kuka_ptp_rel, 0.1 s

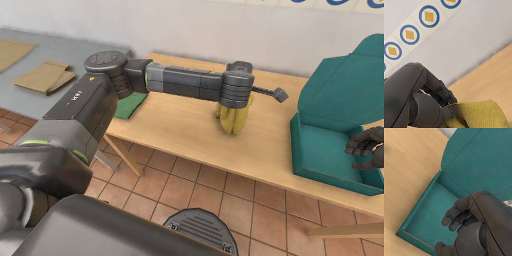R joints 114 86 -104 136 -113 71 -126, 377 -317 202, 0 0 -100, 100 0 0, 26, tips 15 26 124, 21 68 125, 4 67 126, -13 67 122, -28 70 109. L joints 89 21 -89 109 21 -88 88, 555 4 224, 48 0 -88, -88 1 -48, 0, tips 14 -39 125, 20 -53 126, 4 -51 126, -13 -47 122, -28 -49 109. Torso joints 284. Base. Head 18 51. Camera 87 22 565, 56 20 -80, 32 -95 -2

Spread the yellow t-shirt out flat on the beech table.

R: GRIP(26.5)
L: PTP_REL {A1 0.47, A2 -0.13, A3 0.54, A4 -0.68, A5 0.66, A6 0.28, A7 -0.71}
